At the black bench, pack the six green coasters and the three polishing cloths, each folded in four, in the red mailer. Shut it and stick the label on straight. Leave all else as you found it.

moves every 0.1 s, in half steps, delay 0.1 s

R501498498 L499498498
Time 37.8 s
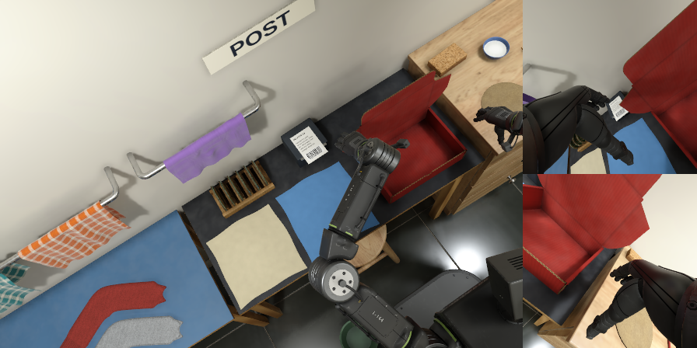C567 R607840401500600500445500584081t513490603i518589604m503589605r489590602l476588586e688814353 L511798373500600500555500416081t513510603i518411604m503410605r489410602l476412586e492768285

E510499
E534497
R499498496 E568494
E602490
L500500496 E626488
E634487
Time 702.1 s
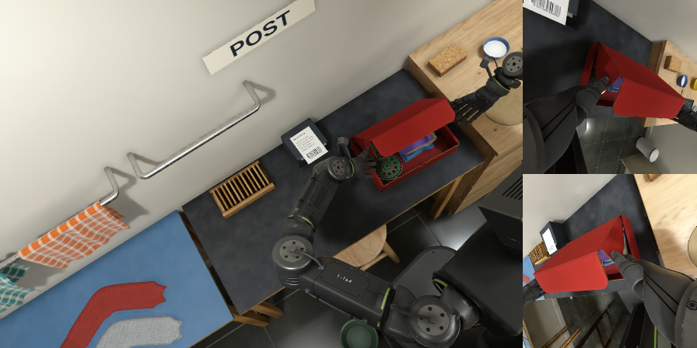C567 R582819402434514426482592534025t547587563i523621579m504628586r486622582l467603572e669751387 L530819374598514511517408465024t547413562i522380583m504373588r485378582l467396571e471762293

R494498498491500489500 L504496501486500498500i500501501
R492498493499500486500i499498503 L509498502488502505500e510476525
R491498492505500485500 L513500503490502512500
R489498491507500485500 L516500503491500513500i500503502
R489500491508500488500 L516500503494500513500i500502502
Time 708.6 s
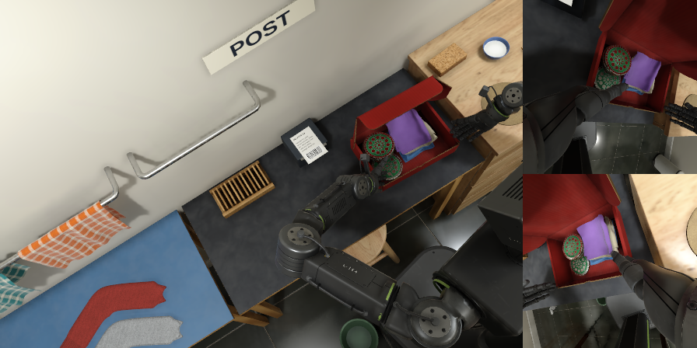C567 R584834391435531431489586549025t547587563i522620582m504628586r486622582l467603572e669752387 L538834367594531514534414462043t564450587i519399599m504390599r487387591l468399575e473757299

Lt466533504m500510502r502513506l505507506
Lt486516497i500502501r501509503
Lt492507498l502504503
hold
Rt503498500i500499501
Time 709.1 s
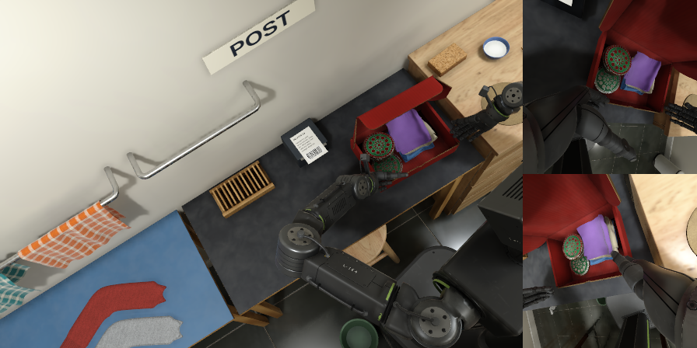C567 R584834391435531431489586549025t547587563i522620582m504628586r486622582l467603572e669752387 L538834367594531514534414462081t516510604i518410604m504410606r489409602l476410584e473757299

Rt514487507i499492508m500495505r500498502
Rt519464523i497481517m500485513r501491509l501498503
Rt503440536i496474519m500473517r502483514l503496505
Rt469426535i497482512m500472513r503479514l507491510
Rt449436520i498486507m500480507r503479511l507490510
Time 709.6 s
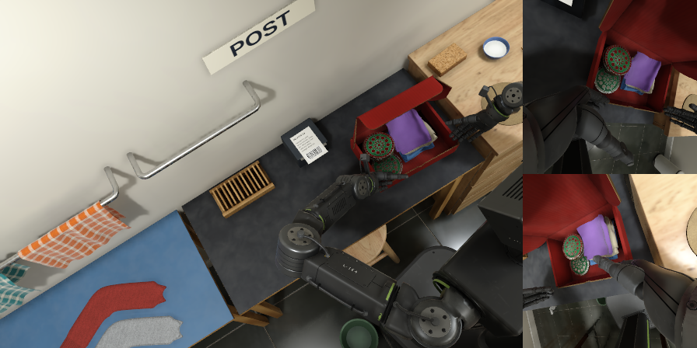C567 R584834391435531431489586549041t565554584i520603598m504613599r487612591l468601574e669752387 L538834367594531514534414462081t513511603i518411604m504410606r489410602l476412586e473757299

Rt459463505m500488502r502486506
Rt479482498r501492503l502496503
Rt493493498l502496503
R502498504503498503500t497498499m500498500 L496496499503502503500t500499500i500501500r500501500
R505494512510494504500r500499500 L486492501509506508500
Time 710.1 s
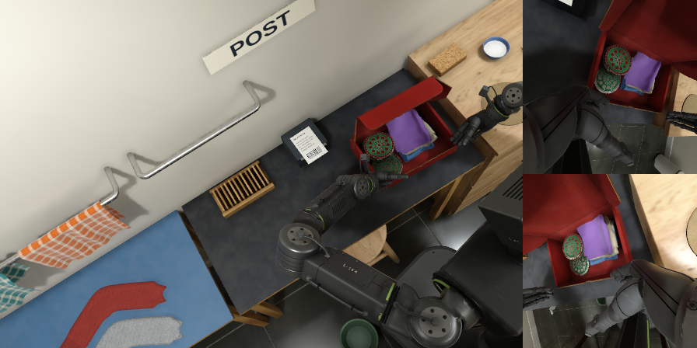C567 R584834391435531431489586549081t514491604i518589604m504590605r490590602l475588585e669752387 L538834367594531514534414462081t513511603i518411604m504410606r489410602l476412586e473757299

R510490525518488507500t499501500i500498500m500498500r500498500l500499501 L474488506515512513500t500496501i500503501m500503500r500502500l500501501
R514484533525484508500l500499501 L462486507521516516500t500499501i500501501m500502500e492490488
R519482543529480509500t500503501i500498500r500497500l500498501 L454484508524520518500t500498501i500502501m500503500r500502500l500502501e489496480
R522480548533480510500t500502501i500499501m500498500r500498500 L447480507527520521500e487498475
R524480552535478512500t500504501i500497501m500499500r500497500l500499501 L444480507527522524500m500499500r500503500l500502501
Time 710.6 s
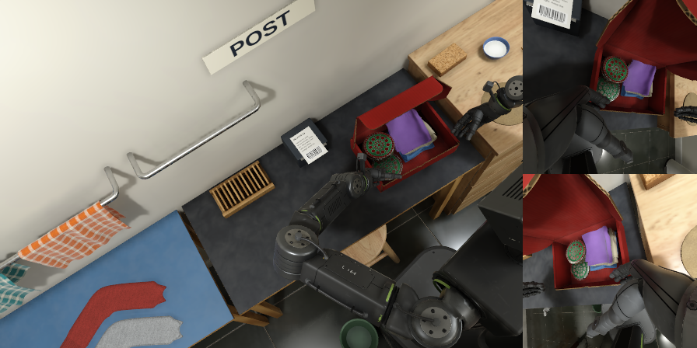C567 R587832397439537430481579559081t513491604i518586605m504588605r490587602l476586587e670750386 L532832368592538510537422450081t513509604i517414605m504413606r490413602l476414587e472755297

R525480553535478512500t500502500i500498500m500497500 L442480506529522525500t500492502i500503501m500501500r500502500
R526480552535478512500t500502500i500499500m500499500r500497500l500499500 L444480507530522523500t500498500i500501500m500502500r500502500l500499499
R526478552535478512500t500507502i500497501m500497501 L444480507529522522500t500497501m499500500r500502500l500501501
R526480552535478512500t500502500i500497500m500497500r500498500l500501500 L445480505529522522500t500492501i500502500m500502500r500503500l500503502
R524478552535478512500t500505500i500497500m500498500l500499501 L447480507529522522500t500499500i500499499m500504500l500501501
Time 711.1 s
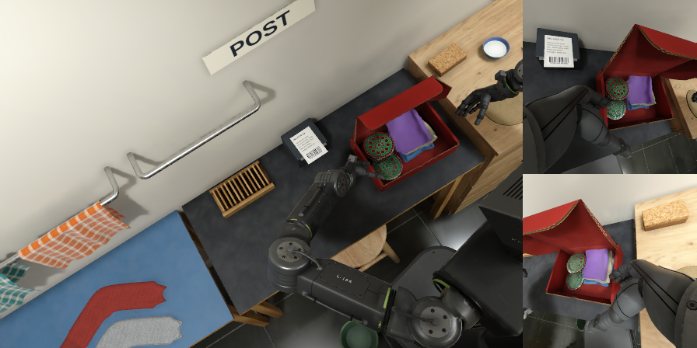C567 R593829409447551432464559572076t513496605i517584606m504585605r490583602l477583588e671747385 L520829371586552504539441429075t513504605i517418606m504414606r490416602l476415587e469756290

R521480550535478512500t500510501i500496501m500498500r500497500l500497502 L448480508529522522500t500500499r500503500l500502501
R518480547535478512500t500500499i500499500m500497500l500501500 L448480511529522522500m500504500l500502501
R512480545535478512500t500502500i500497500r500497500l500498501 L454480513530522523500t500499499m500504500r500503500l500503502
R509480542535478512500t500495499i500502499l500498501 L457480516530522523500
R501480538535478512500t500498500i500500499r500497500l500496502 L462480520530522523500t500497500i500502498m500503500r500503500l501503501
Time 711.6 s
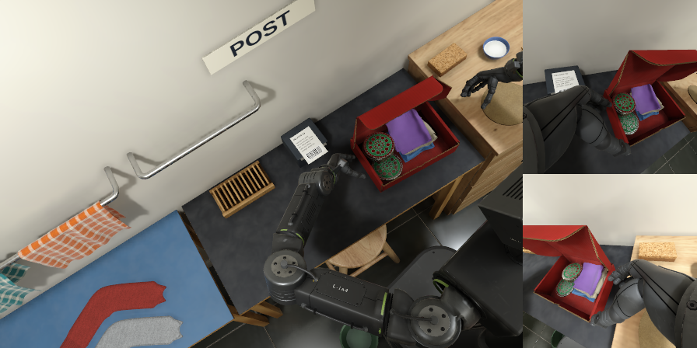C567 R597825421453563438447536577065t513502605i517578606m504581605r490580602l477582589e671747385 L508825373576565503533465413068t513501605i517421607m504420605r490420602l476419589e467759284

R495480536535478512500t500506500i500498500m500498500 L465480522529522522500t500494501i500496499
R488480535535478512500t500500499i500499500r500498500 L469480526529522522500t500498500i500494498r500502500l500502501
R481478534535478512500t500500499m500499500r500498500l500498501 L477480530527522524500t500499500i500499499m500502500r500502500
R472478532535478512500t500504500i500495500m500497500r500497500l500498501 L481478537529522522500t499499500i500508500m500504500r500503500l500503501
R465476531535478512500t500502500i500499500m500498500 L486476544530522523500t500496500i500502501m500502500r500502500l500502501e510514525
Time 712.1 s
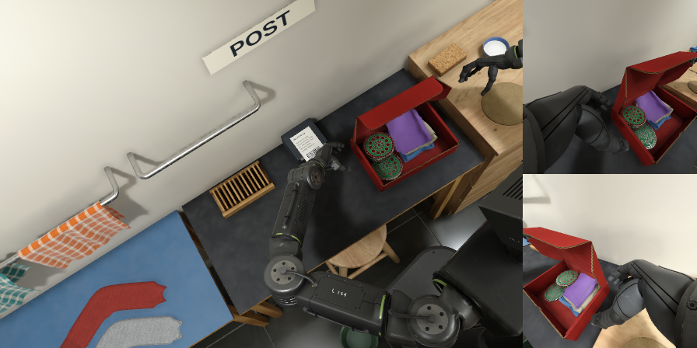C567 R596821430457574449432511573063t513503604i517578605m504579605r490576602l477578591e670749386 L500821379565576506521490403064t513497605i517417606m504423605r490423602l477422591e467763283

R461476530535478512500t500503500i500496500m500495500r500497500l500497501 L492476549530522523500t500487500i500503501m500503500r500502500
R458476530535478512500i500499500m500499500 L498478551530522523500t500498500i500502499r500502500l500502500
R457478529532478512500t500509500i500495500m500498500r500497500l500497500 L501480551529520522500t500500499i500507499m500504500r500504500l500504500
R455484524532478512500t500502500i500497500m500496500 L505486549529520522500t500502499i501503499m500500499r500502500l500501500
R456492517526482509500t500502500i500496500m500495500r500496500l500497500 L510492543522516517500t500491499i500498500m500503499r500502500l500501500
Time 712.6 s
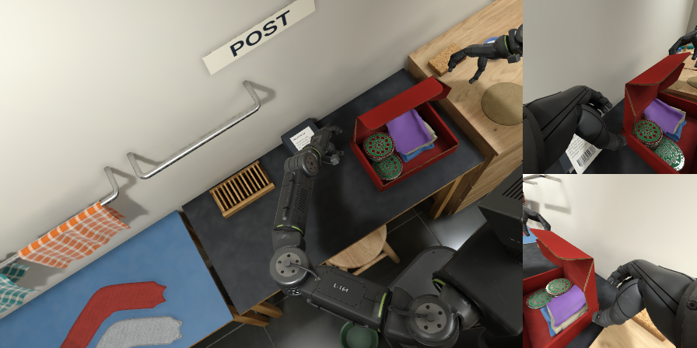C567 R589817437458582461422489561055t513507605i517574606m504575605r490573602l476574592e667753389 L498817389554583513506511401051t513490605i517425606m504427605r490427602l477426592e470767289

R455502509i500497500m500495500 L517504538514510512500t500499500i500501500m500502500r500502500l500502500
R460510500t500502500i500499500m499500500r500497500l500497500 L519510533t500500501i500504500m500504501r500504500l500504500
R466512497t500510499i500496500m500498500 L520512525t500502500i500503499
R477508496t500501500i500498500m500498500 L515508516i500504500m500502500
Rt500506500i500496500m500496500 Lt500499500i500501500
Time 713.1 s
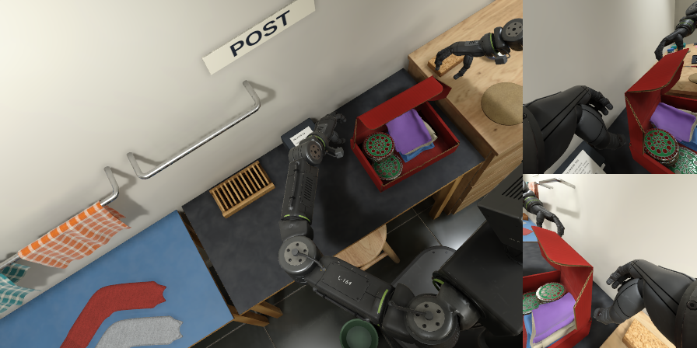C567 R579818441457585468417478551044t513513604i517568606m503570605r490568602l477569592e662758392 L501818399547587518495523403046t513489605i517429605m504432606r490432602l477431592e475771296

R495500496t500496500i501500500m500498500 L503500500t500493499i500503500m500503499
Ri500501500 Lt500501500m499500500
Lt500502500
Lm500499500
hold
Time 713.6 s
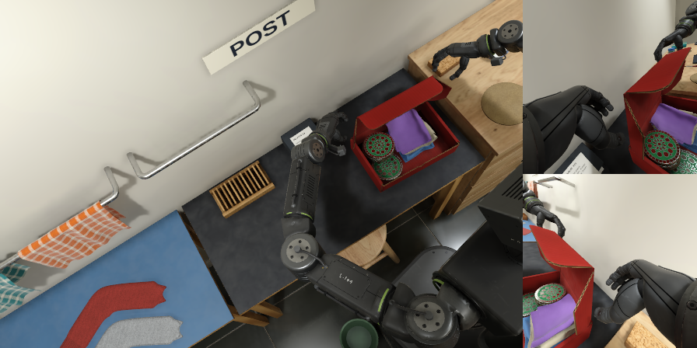C567 R577818441457585468417478551043t513512604i517567606m504567605r490568602l477569592e661759393 L502818401547587518495523403042t513488604i517432605m503433605r490432602l477431592e476772297

hold
R497498495 L504498498
R494500492 L506500500
R491500489502500501500 L511500502
R486502488 L514502502501500498500i500501500
R485502487 L517502504
R485502487 L517504504
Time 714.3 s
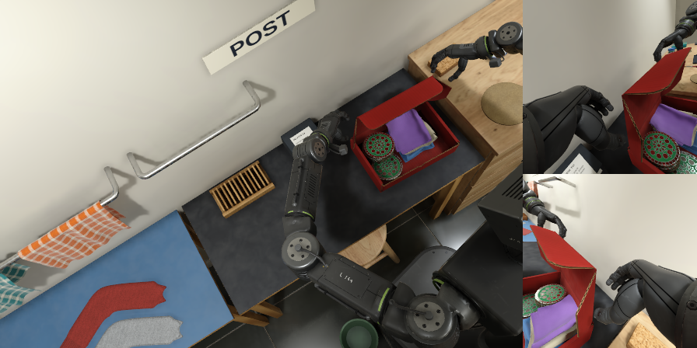C567 R576819440457585468417477551043t513511604i517567606m504567605r490568602l477569592e661759393 L504818401547586518496523403043t513488604i517433605m503433605r490432602l477431592e476772298

R485502487 L517502504
R485500487 L517502504
R485500487502498501500 L517500504502500501500
R485500487 L519500503
R485500484 L519498503
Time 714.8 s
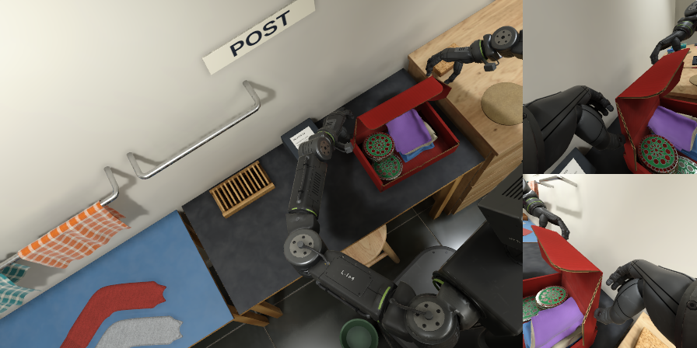C567 R573819438457584468417477551043t513511604i517567606m504567605r490568602l477569592e660760393 L507819403547586519496523403043t513488604i517433605m503433605r490432602l477431592e478772300

R485498484 L519498503e505492510
R485498484 L520498501e505494512
R486498485 L518498500t501499500e505494510
R488498484t501502501 L518498500501500498500e505498510
R488496484 L516498500t502498500
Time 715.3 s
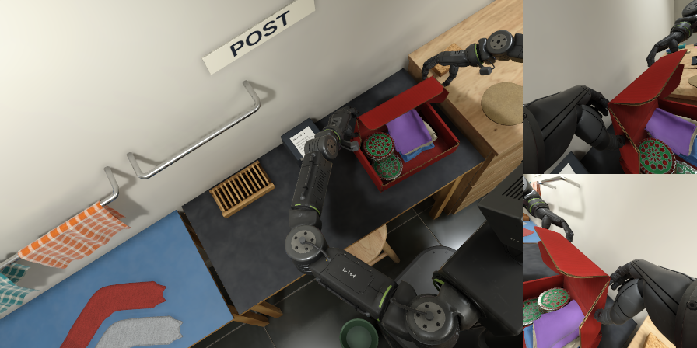C567 R569820435457584468417476550044t512510604i517567606m504567605r490568602l477569592e660760394 L511819404547586519495524403044t511489604i517433605m503433605r490432602l477431592e478771301

R491498486 L514498499
R492498491 L511498499
R495498493t503503500 Lt502497500
Lt503497500
Rt503503499 L503498497
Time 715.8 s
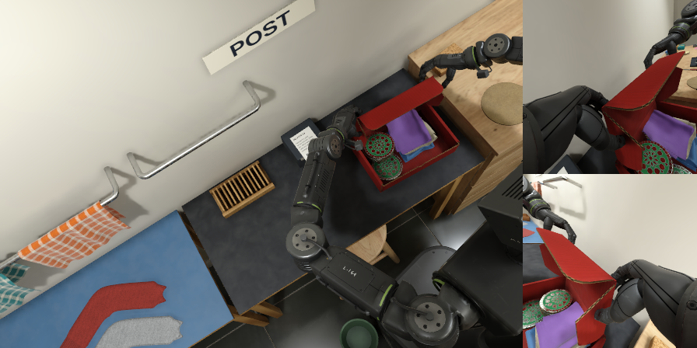C567 R568820433457584468417476550044t511511605i517567606m504567605r490568602l477569592e660760394 L514819405547586519495524403044t511489604i517433605m503433605r490432602l477431592e479770302

hold
Rt503503499 Lt503497501
Lt504497501
Rt504503500
hold
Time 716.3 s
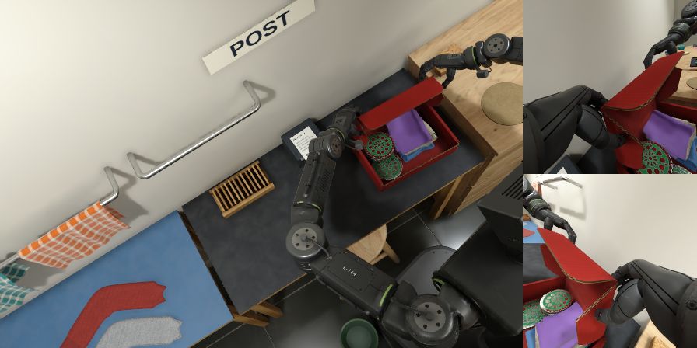C567 R567820433457584468417476550043t511511604i517567606m504567605r490568602l477569592e660760394 L514819405547586519495524403043t512488605i517433605m503433605r490432602l477431592e479770302

hold
R501498493 L502500494502500501500
R504500490502500501500t504503500 L505500491t503498499
R505500485506500502500 L506500487505502504500
R506502484507500504500 L509500484507502504500t503499499
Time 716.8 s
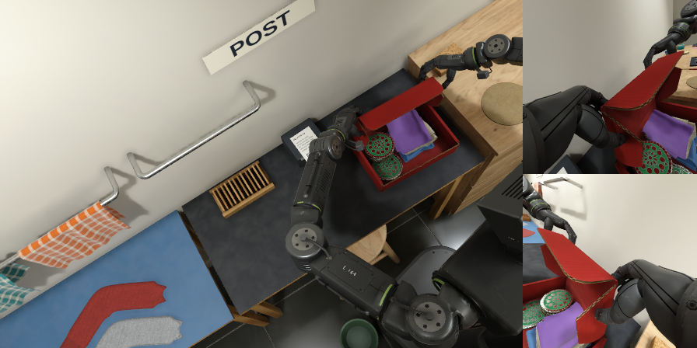C567 R568820433457584469417476550043t512512604i517567606m504567605r490568602l477569592e660760394 L514820404547586520495525403042t513487605i517433605m503433605r490432602l477431592e478770302

R509502481507498504500 L509502481507502504500
R507502480507498504500t504503501 L510504479507502504500
R510504479509498502500 L510504479508502507500
R507504480509498502500 L510504479508502507500
R509504481507498504500 L510504479508500507500t503500501
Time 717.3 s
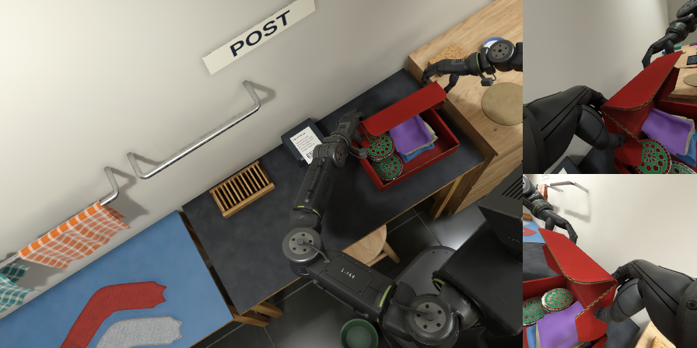C567 R569821429455585474417471548042t513513605i517567606m504567605r490568602l477569592e663759392 L516821401544587524492530405042t513487604i517433605m503433605r490432602l477431592e477770299

R507504480507498504500 L511504481507500504500
R510506479507500504500t503502500 L510504482509500505500
R508506478507500504500t503502499 L511506481507500504500
R507506480507500504500t502501499e504500495 L513508479506502505500e496486499
R507508480507498504500e504508495 L513508479506502505500t502499500e496516486
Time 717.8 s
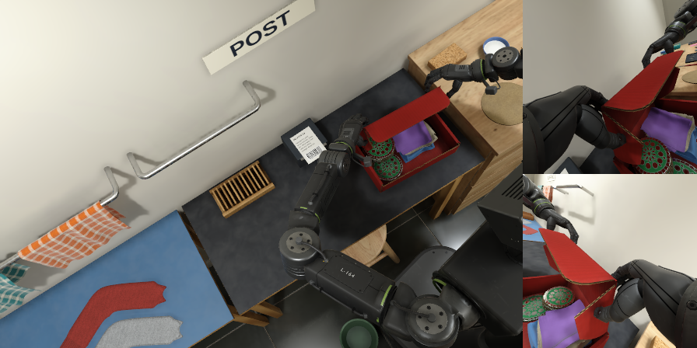C567 R571822426453585478417466545042t513512605i517567606m504567605r490568602l477569592e665758390 L518822398540587529491535407042t513488605i517433605m503433605r490432602l477431592e475765298

R509508481507500504500e514522483 L511506481506500505500t502500500e497542476
R510506482507500504500e516524482 L507506482506498505500t502500500e498550472
R510506485507502504500e514522483 L507506485505498504500e500542479
R508502488t502502500e509512489 L505502488506500502500
Re505506494 L505502491504500501500
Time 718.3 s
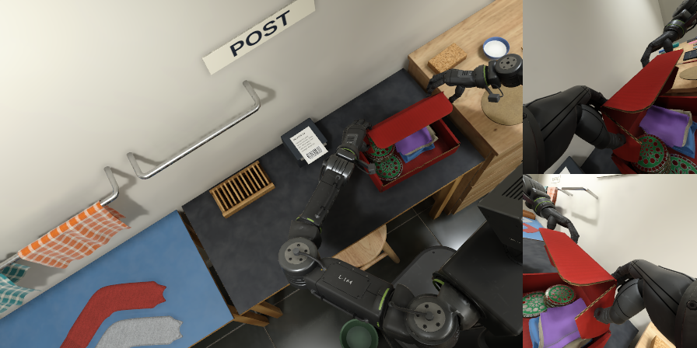C567 R572824423451585483418462543043t513512604i517567606m504567605r490568602l477569592e668760387 L519824395537587532489538408043t513488605i517433605m503433605r490432602l477431592e474771294

L502500494
hold
hold
R502500491502500501500 L502500494502500501500
R505502488504500501500t501501501 L505502491503500503500t502499499
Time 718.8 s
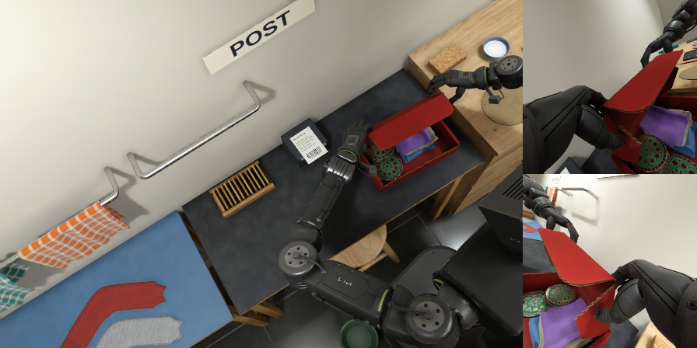C567 R573824423451585483418461543042t513512604i517567606m504567605r490568602l477569592e668761387 L519824394537587533489540409043t513488605i517433605m503433605r490432602l477431592e474774292

R506504484506500502500 L508506488505500504500
R507506482506500502500 L509508484505500504500
R509508481507500504500 L509508484506500505500
R509510481507500504500t502501500 L509510484507500504500
R509510481509500502500e515528476 L509510484509498505500
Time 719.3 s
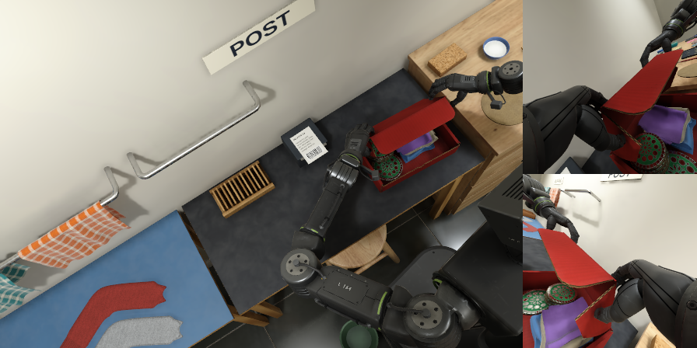C567 R574826421449585486419458541042t512512605i517567606m504567605r490568602l477569592e670763384 L521826392534587536487542410043t513489604i517433605m503433605r490432602l477431592e475779289

R510510482507500504500 L509510481509498505500t502498501
R509508484507500504500 L507510482508498507500t502498501
R509510484507500504500 L509512484506500505500
R507510482509500502500 L509512484507500504500
R506512484509500502500t502500499e511532472 L509514484507500504500
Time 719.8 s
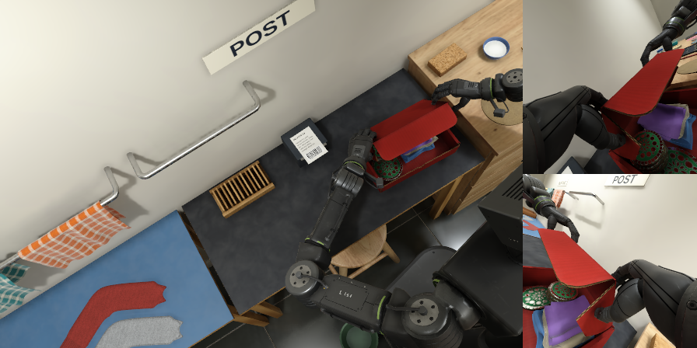C567 R575828418447585491420454538042t512513605i517567606m504567605r490568602l477569592e673769379 L522828389530586541486547413043t512489605i517433605m503433605r490432602l477431592e477787284

R506512484509500502500 L507512485509500505500
R506512484507500504500 L507514485508498507500i501501500
R507510485507502504500 L506512487506498505500
R506510487e505532473 L506512487506498505500
R505508488506500502500t503500501e504528477 L506508490t502498500
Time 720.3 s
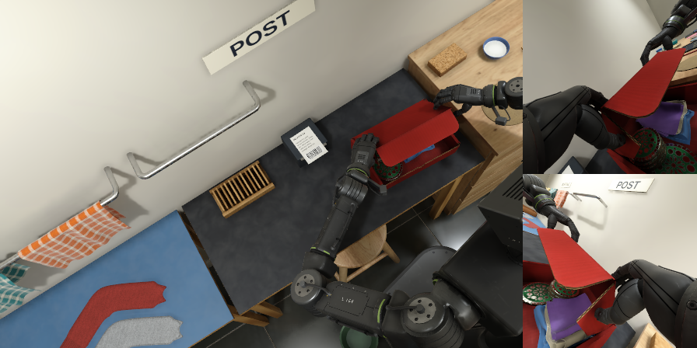C567 R577831415446584497421450535042t512512604i517567606m504567605r490568602l477569592e675775373 L523831387527585546485551415043t512488605i518433605m503433605r490432602l477431592e479794279

Re502522483 L505508491503500503500
R501502493
Li499501500
hold
hold
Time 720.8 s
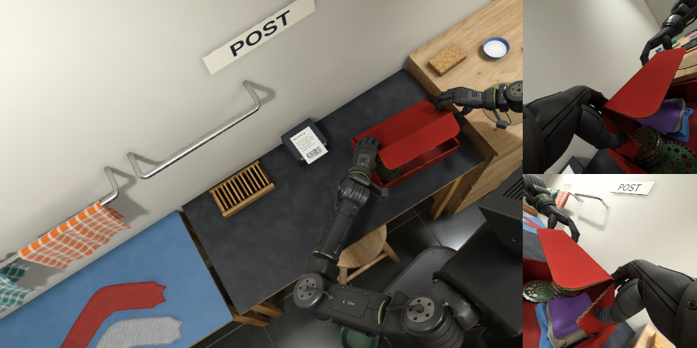C567 R577832414445583498421449534043t513512605i517567606m504567605r490568602l477569592e676779370 L524832386526584547484552416043t512488605i517433605m503433605r490432602l477431592e481796278

R500502494502502501500 L501502496503500500500
R501504493503502503500 L502504494504500501500i500502501
R504508490506502502500e501526477 L505508491506500502500
R505510488506500502500e499530473 L506510490506498505500
R503512487506500502500t502500500 L505514488506498505500
R505512488507500504500 L505514488506498505500
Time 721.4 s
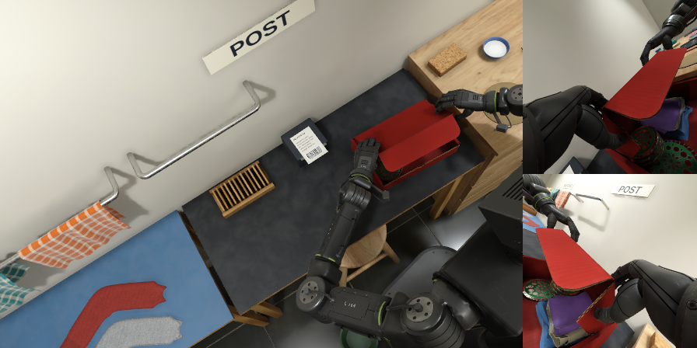C567 R578834413444583501422447533043t513512605i517567606m504567605r490568602l477569592e676783367 L524834385524583550483554418043t513488605i517433606m503433605r490432602l477431592e482799276

R503514487507500504500 L506516487507500504500i500501499
R505514488507502504500 L505516488507498504500
R505514488507502504500 L506516490507498504500
R505514488507502504500 L506514490506498505500
R505514488507500504500 L506514490508500507500t502498499
